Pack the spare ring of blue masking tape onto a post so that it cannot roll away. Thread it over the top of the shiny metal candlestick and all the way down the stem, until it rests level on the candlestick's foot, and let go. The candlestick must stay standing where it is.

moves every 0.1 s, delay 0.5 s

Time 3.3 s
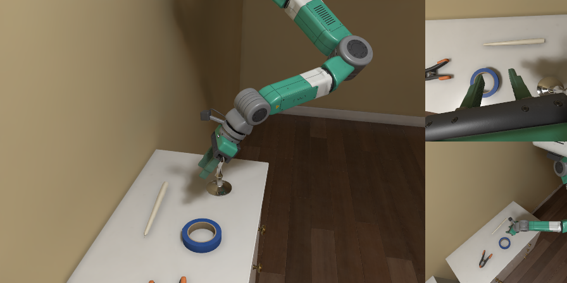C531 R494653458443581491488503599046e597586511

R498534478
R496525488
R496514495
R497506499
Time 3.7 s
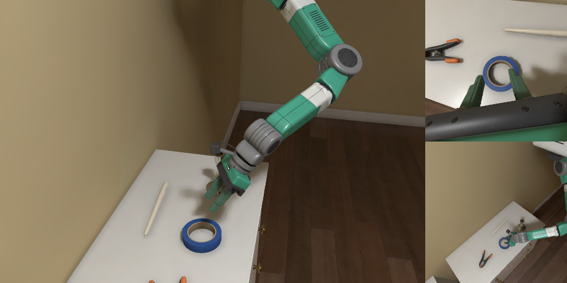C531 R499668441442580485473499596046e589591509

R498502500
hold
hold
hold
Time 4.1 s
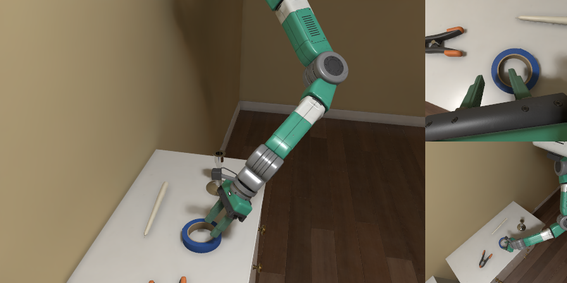C531 R498679435442580484473499596046e580595506

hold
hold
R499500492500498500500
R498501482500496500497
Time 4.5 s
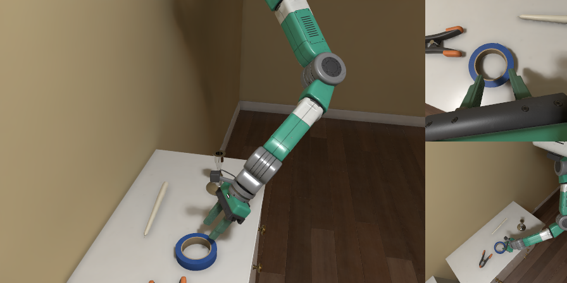C531 R498679435442580484473500596046e580595506

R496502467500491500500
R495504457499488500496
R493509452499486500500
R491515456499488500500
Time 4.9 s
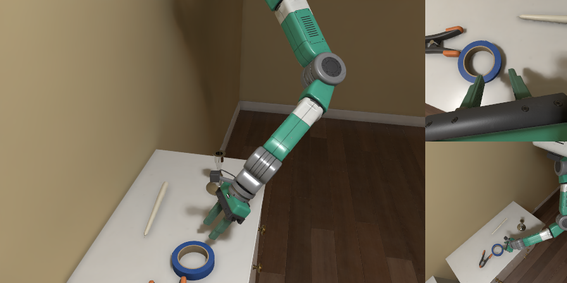C531 R498679434442580483472500596046e579595506

R490522470500492500500
R491525483
R493522493
R495516497
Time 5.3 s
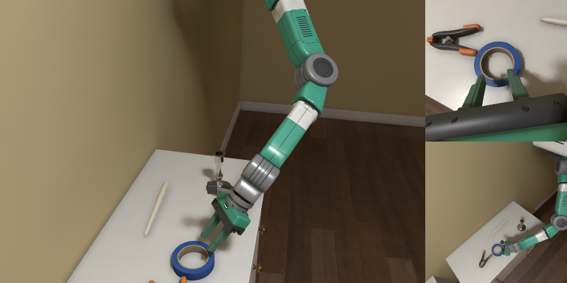C531 R496681419445580475459500591041e568594499

R497510499
hold
R500501500
R501500500
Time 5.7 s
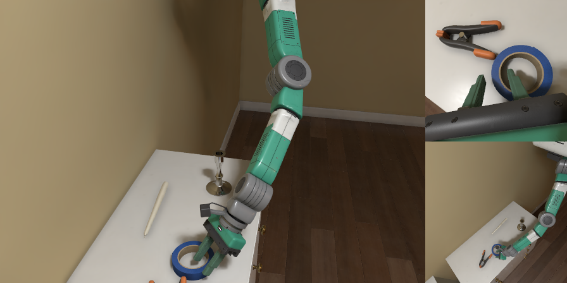C531 R492689411446579472453499588041e548593494

hold
hold
R500500500500500500460
hold
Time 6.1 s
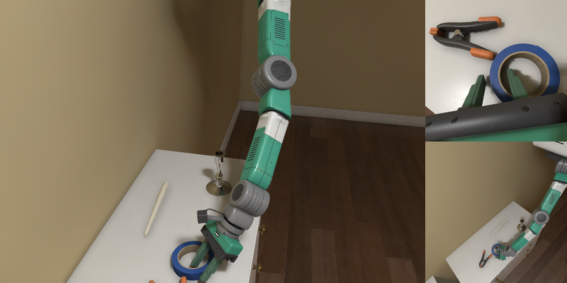C531 R491692411446580472453500588041e542593494

hold
hold
hold
hold
R500496500
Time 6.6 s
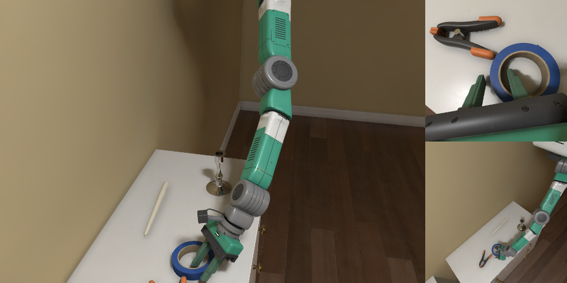C531 R492692411447580472453500588021e543593494

R500489502
R502477506
R503464512
R505454520500501501500
R506449529500503501500
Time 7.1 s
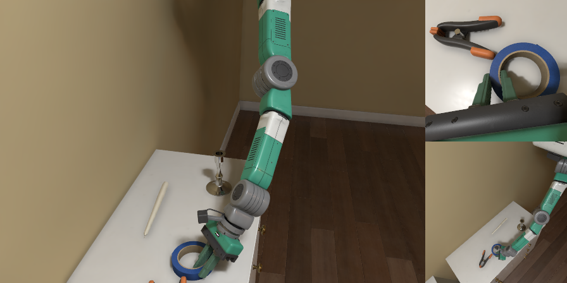C531 R492692411447580472453500588019e544593494

R508450537500504501500e560489517
R509455543501505501500e553492522
R510461548501505501500
R511466552501506500500
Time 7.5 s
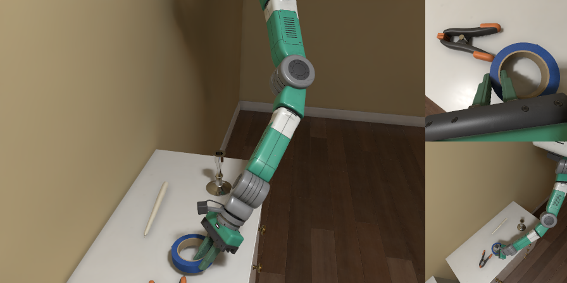C531 R492682413447580471453501588019e565591496

R511473556501506500500
R512479558501506501500
R512484560501505501500
R513489561500505500500
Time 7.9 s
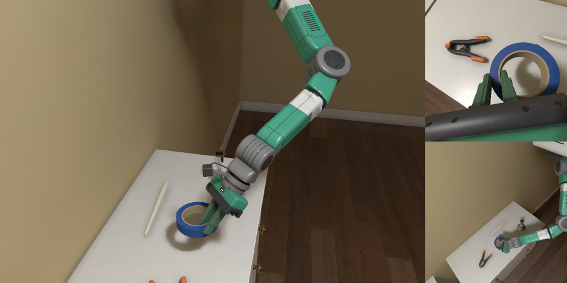C531 R495663428445579473457501590018e587588504

R512493561500506500500
R513497561501506500500
R512500558501505500500
R512502554501504500500e519496538
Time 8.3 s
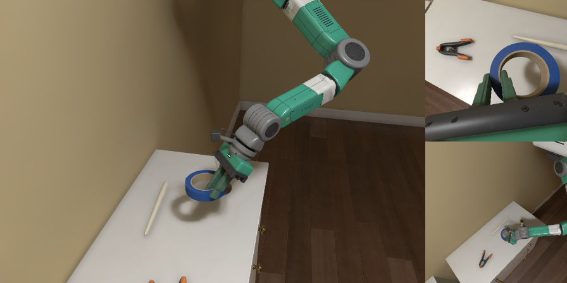C531 R500653449443579477463500593018e601586516

R509502544e514497533
R507502532
R505501518500501500500
R503501508
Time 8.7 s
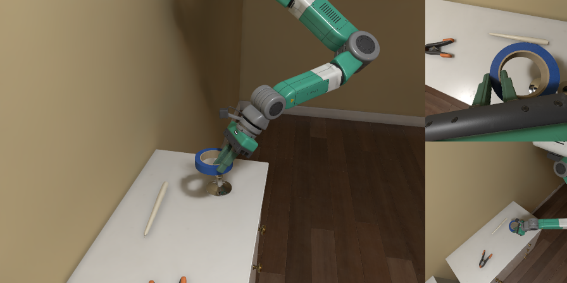C531 R505651473442579481469501595018e611584531

hold
hold
hold
R500505499501500500500
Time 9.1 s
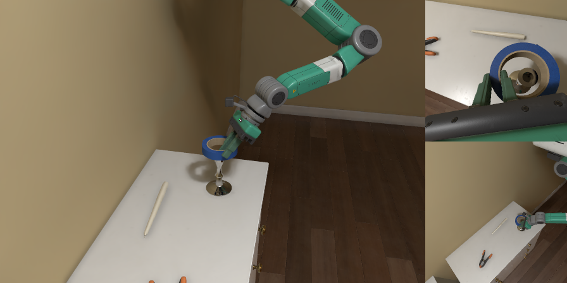C531 R508652489441579482472500596018e616583541

R501512499502500500500
R501519499
R501523500
R501528500
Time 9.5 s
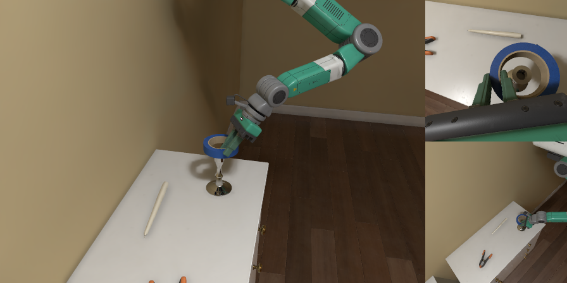C531 R509652490441579483472501596018e616583541

R501533500
R500539500
R500543501
R499543501
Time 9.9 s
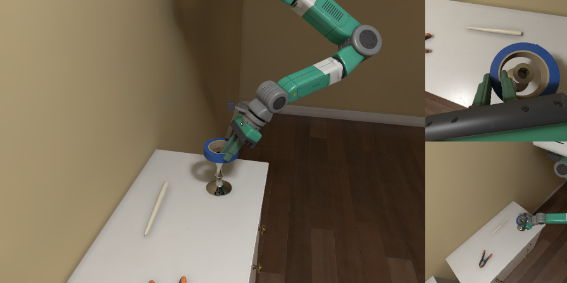C531 R509658490441579484472499596018e614584540

R499540502e486516498
R497534503e487515499
R496527505e488513500
R497519503e491508500
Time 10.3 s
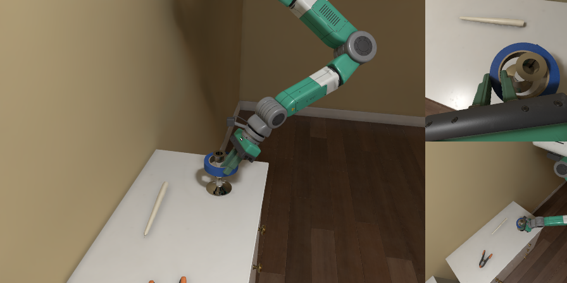C531 R509673490441579484472499596018e610589539

R498513501e494505499
R500507500e497502499
Re500501499
hold
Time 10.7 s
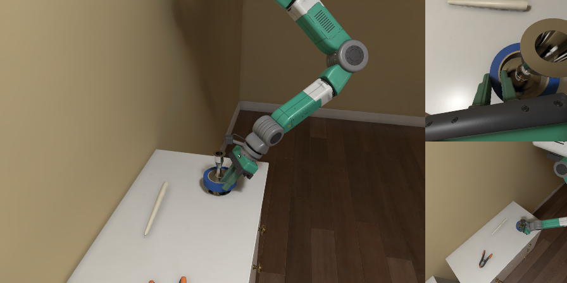C531 R508687491441579484472499596018e605595538

hold
hold
R500501501500500500510
R500501501500500500508
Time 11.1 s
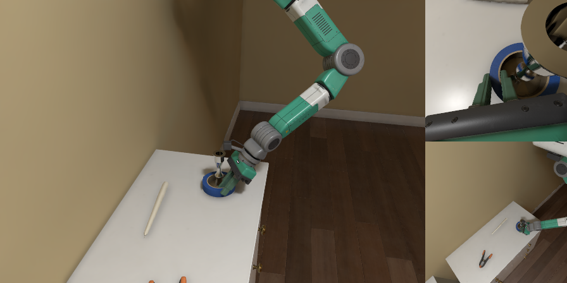C531 R507690491441579484472499596018e604596538

hold
hold
R502497500
R506491501
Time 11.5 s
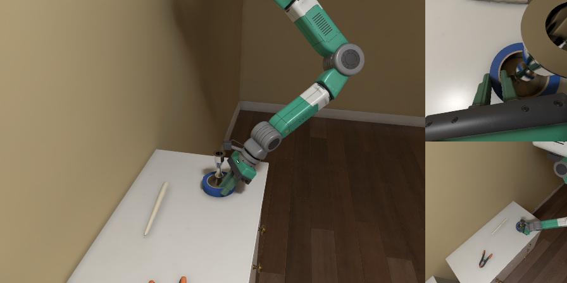C531 R507690491441579484472499596028e604596538

R514483502
R522473502
R528467498501500500520
R533464490501500498500
R533465485501500496532
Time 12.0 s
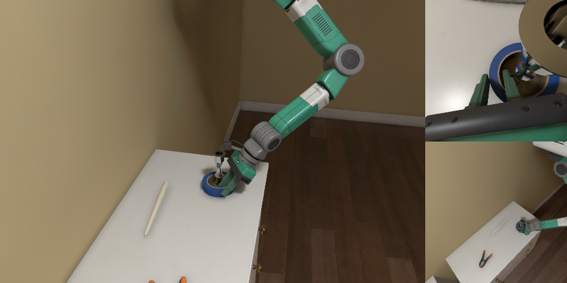C531 R508690492441579484472499596026e605595538

R531469483502500496500
R523476486502501497513e513470489
R517483489501501498500e508479493
R509490495e505488497
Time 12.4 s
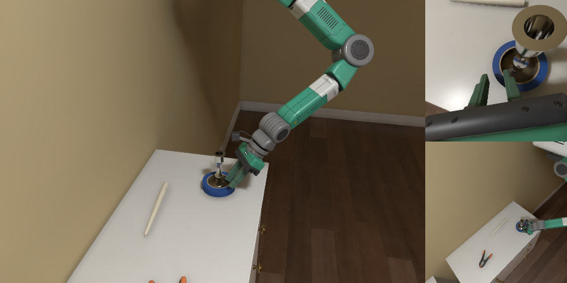C531 R516679491442580484472499596046e614584538

Re502494498
R501499499
hold
hold
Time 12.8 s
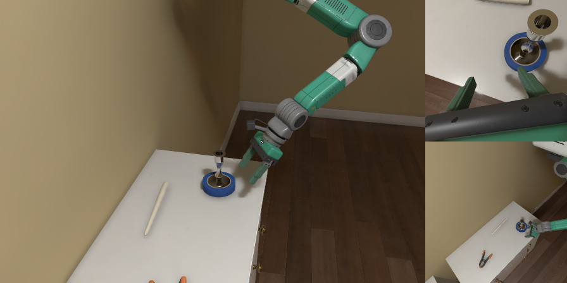C531 R528668486446583486472498596080e620572535

hold
hold
hold
hold
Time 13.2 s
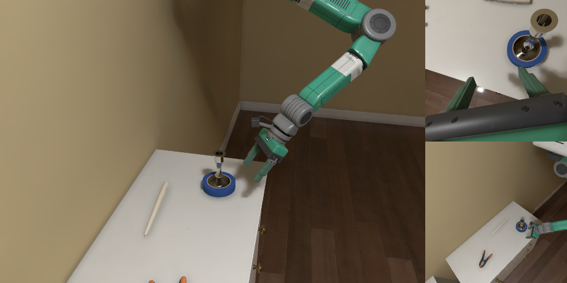C531 R529666485446583486473498596080e621570534

hold
hold
hold
hold
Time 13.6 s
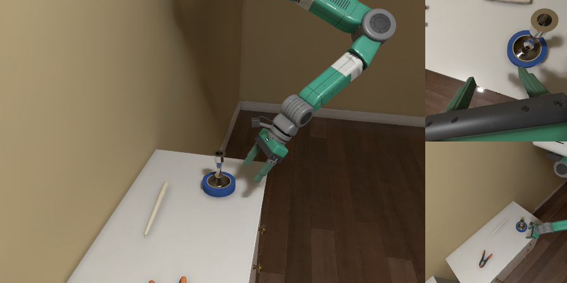C531 R529666485446583486473498596080e621570534

hold
hold
hold
hold
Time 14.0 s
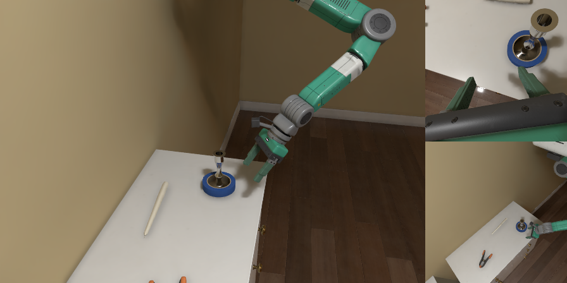C531 R529666485446583486473498596080e621570534

done
